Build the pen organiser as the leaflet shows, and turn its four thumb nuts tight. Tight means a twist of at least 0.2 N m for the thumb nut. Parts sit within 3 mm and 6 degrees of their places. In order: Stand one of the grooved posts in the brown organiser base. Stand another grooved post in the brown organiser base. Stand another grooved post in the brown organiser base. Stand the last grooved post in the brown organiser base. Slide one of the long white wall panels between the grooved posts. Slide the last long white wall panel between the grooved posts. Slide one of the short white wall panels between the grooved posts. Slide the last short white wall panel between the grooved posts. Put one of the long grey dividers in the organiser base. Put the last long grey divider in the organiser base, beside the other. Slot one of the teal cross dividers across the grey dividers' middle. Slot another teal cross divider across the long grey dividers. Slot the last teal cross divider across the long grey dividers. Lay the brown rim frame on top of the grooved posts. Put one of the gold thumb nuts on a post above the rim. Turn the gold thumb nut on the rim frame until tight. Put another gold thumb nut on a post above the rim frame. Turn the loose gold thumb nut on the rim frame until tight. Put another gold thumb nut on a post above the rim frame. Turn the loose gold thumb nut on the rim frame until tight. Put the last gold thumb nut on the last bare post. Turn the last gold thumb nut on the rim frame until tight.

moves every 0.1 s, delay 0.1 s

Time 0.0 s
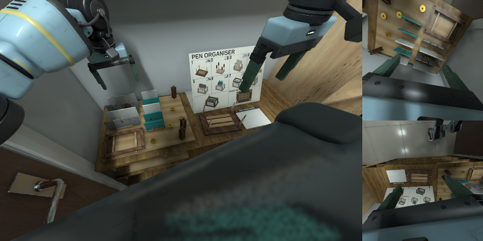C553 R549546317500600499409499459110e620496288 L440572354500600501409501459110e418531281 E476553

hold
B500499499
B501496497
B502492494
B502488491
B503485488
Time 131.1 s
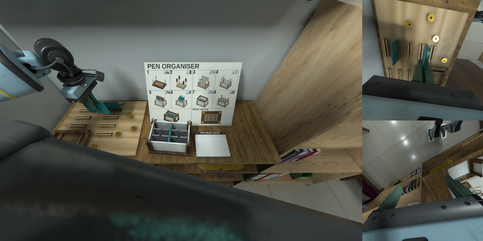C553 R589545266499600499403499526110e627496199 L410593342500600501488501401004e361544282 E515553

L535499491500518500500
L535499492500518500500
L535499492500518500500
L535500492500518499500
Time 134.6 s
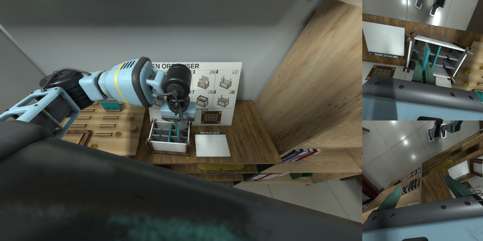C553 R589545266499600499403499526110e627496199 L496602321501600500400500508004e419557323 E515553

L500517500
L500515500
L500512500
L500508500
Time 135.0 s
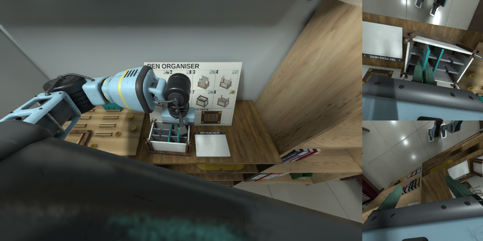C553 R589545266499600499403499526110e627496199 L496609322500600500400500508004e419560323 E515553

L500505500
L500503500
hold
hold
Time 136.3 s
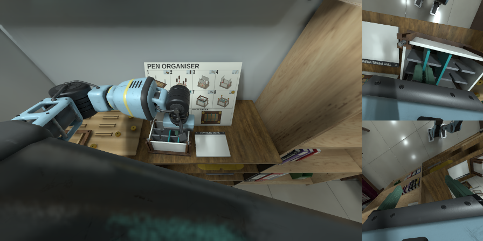C553 R589545266499600499403499526110e627496199 L496618322500600500400500508005e419565321 E515553

hold
L500499500
L500493500
L500485500
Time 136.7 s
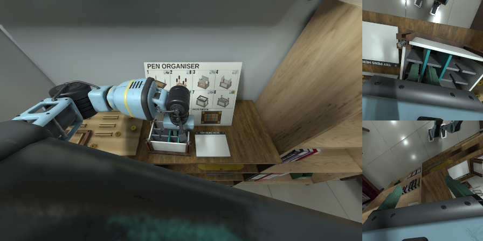C553 R589545266499600499403499526110e627496199 L496618322500600500400500508018e419565321 E515553

L500472500
L498462502500499500510
L489465506500495500500
L480475510500490500500
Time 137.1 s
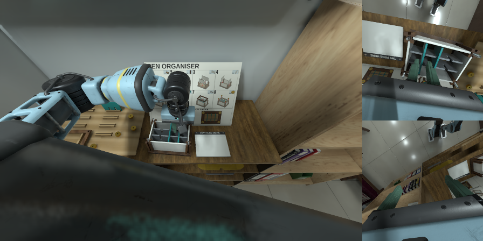C553 R589545266499600499403499526110e627496199 L495605322501600501400501507026e419559323 E515553

L471487515500485500500
L466496517500483500500
L465500518500482500500
L465501518500482501500
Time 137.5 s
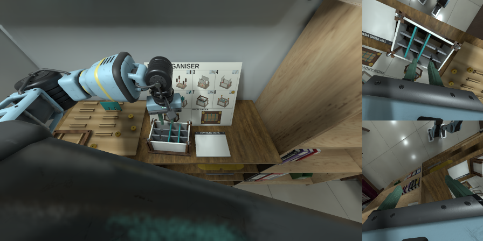C553 R589545266499600499403499526110e627496199 L482600329501600501401501484028e408555320 E515553

L465501519500482501500
L465500519500482500500
L464501519500482500500
L464502518500481500500
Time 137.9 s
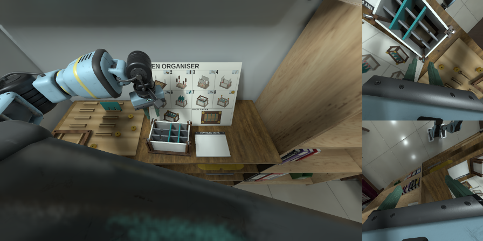C553 R589545266499600499403499526110e627496199 L467600337501600501410501457028e395554315 E515553

L465502518500481500500
L465501518500482500500
L465501519500482501500
L465501519500482501500e484493488
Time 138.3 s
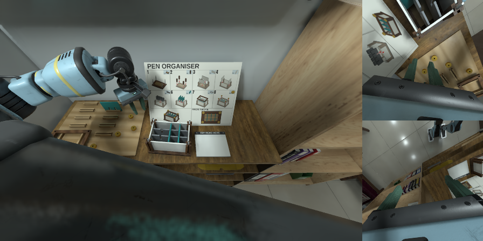C553 R589545266499600499403499526110e627496199 L451601345501600501426501433028e384553308 E515553

L465502518500482500500
L465502518500482500500
L464502518500482500500
L464501519500482501500
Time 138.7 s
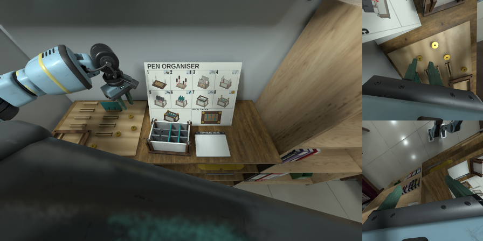C553 R589545266499600499403499526110e627496199 L435602353500600500447500415028e378551303 E515553

L465501519500482501500
L465502518500482500500
L465502518501482500500
L465501518501482501500
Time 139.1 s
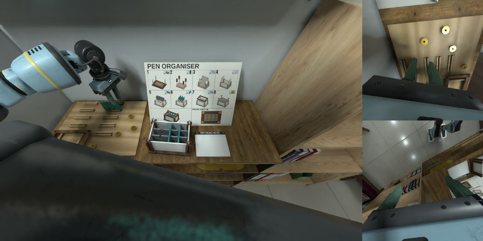C553 R589545266499600499403499526110e627496199 L419602361500600500473500404028e374550299 E515553

L467501517500483501500
L471501516500485500500
L479501512500489500500
L487500507501493501500
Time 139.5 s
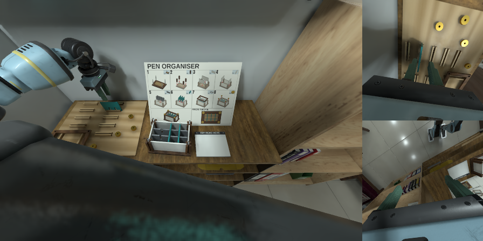C553 R589545266499600499403499526110e627496199 L406603369500600500497500400028e373550298 E515553

L494500503
L499501501500499500500
L500501500
hold
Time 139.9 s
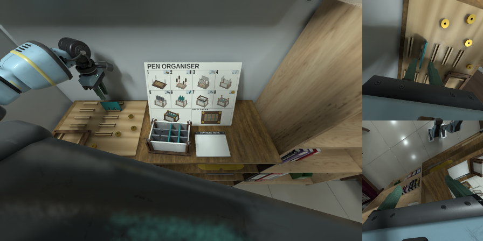C553 R589545266499600499403499526110e627496199 L403603370500600500502500400028e374550299 E515553

hold
hold
L500506500
L500513499
L499522499500501500500
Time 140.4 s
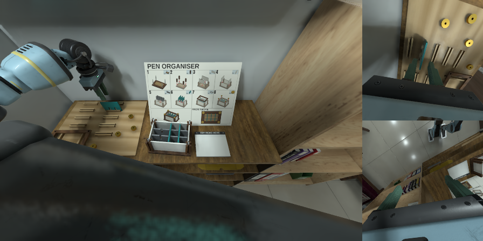C553 R589545266499600499403499526110e627496199 L403605370500600500501500400028e374550299 E515553

L499529500
L500531500
L500528500e502505501
L499520499
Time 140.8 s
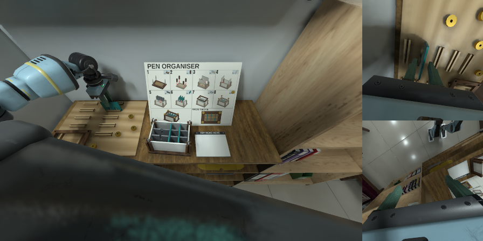C553 R589545266499600499403499526110e627496199 L403617370500600500500500400028e374554298 E515553

L500512500
L500507500
hold
hold
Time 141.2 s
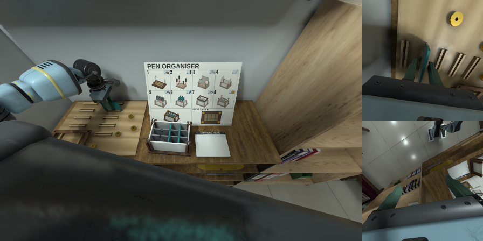C553 R589545266499600499403499526110e627496199 L403622370500600500501500400028e375555299 E515553

L500499500500500500472
hold
hold
hold
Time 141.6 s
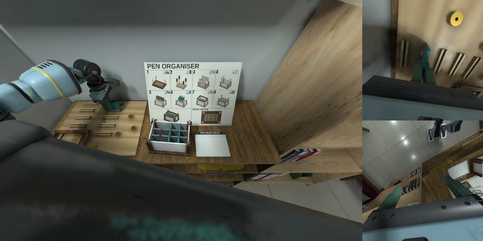C553 R589545266499600499403499526110e627496199 L403622370500600500501500400005e375555299 E515553

hold
hold
L500494500
L500485500
L500472500
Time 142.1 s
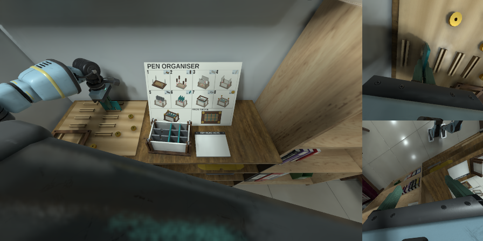C553 R589545266499600499403499526110e627496199 L403620370500600500501500400004e375555299 E515553

L500461500
L501453500
L503452498500501500500
L510463494500506500500
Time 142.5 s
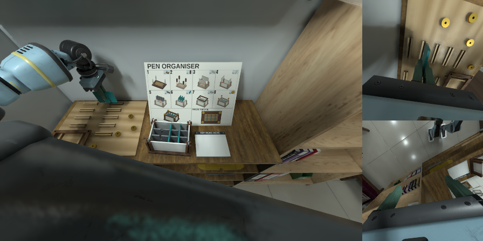C553 R589545266499600499403499526110e627496199 L403602370500600501500501400004e373550298 E515553

L517477490499511500500
L523488486499515500500
L526495484500517500500
L527499482500518500500
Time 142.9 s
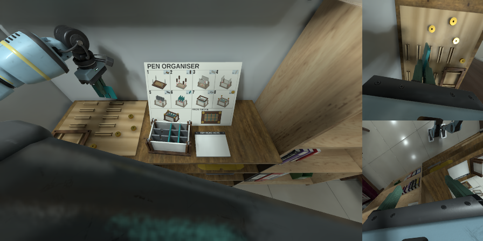C553 R589545266499600499403499526110e627496199 L411593364500600500482500402004e373547298 E515553

L528500482500518499500
L528499482499518499500
L528499483499518500500
L528499483500518500500
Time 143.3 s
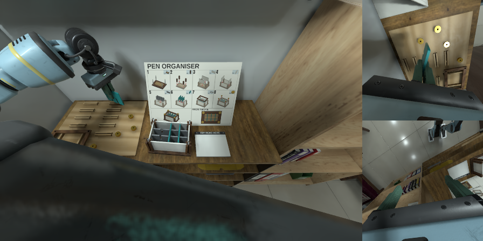C553 R589545266499600499403499526110e627496199 L424592356500600500456500410004e373548298 E515553

L528499483500518500500e504498505
L527499483500517499500
L527499482500517499500
L528499482499518500500
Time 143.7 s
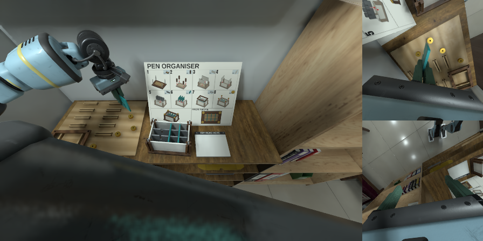C553 R589545266499600499403499526110e627496199 L436592349500600501433501426004e375547301 E515553

L528499483499518500500
L528499483500518500500
L528499482500518500500
L527499482500518500500
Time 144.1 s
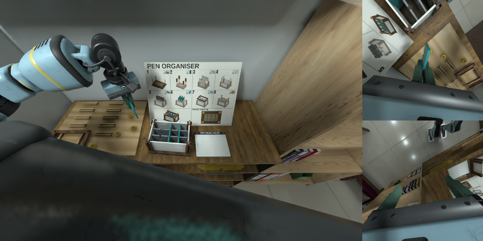C553 R589545266499600499403499526110e627496199 L448592341500600501415500447004e380549305 E515553

L527499483500518499500
L528499483500518499500
L528499483500518500500
L528499482500518500500
